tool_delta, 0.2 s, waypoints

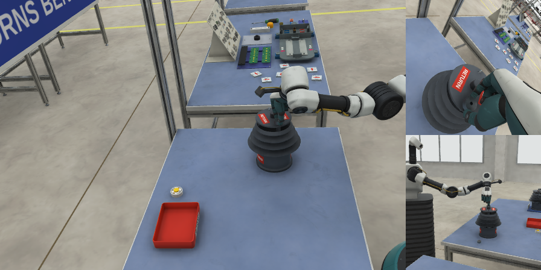R 180 700 1091, 0 100 0, -17 0 99, 11, tips 15 29 124, 15 67 125, 7 43 74, -10 40 65, -21 40 59. Base. Camera 923, -7 56 83, 99 12 0

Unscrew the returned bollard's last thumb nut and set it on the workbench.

R500500500500500494489t501513497i502485496m500500497r500500497l500500497 B500500500
